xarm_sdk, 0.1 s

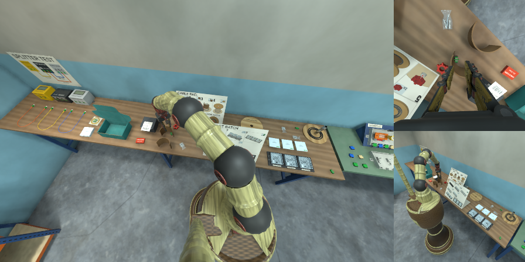R 591 447 995, 0 0 -100, -56 83 0, 30. Base. Camera 48 202 1882, 50 1 -87, 3 -100 0
arm.set_servo_cartesian([591.0, 447.0, 994.9, 179.8, -0.1, -146.0])
arm.set_gripper_position(195)
base.move(0.0, 0.0, 0.0)

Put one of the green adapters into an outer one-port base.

arm.set_servo_cartesian([593.0, 442.5, 994.4, 179.6, 0.1, -145.2])
base.move(-0.1, 0.0, 0.0)
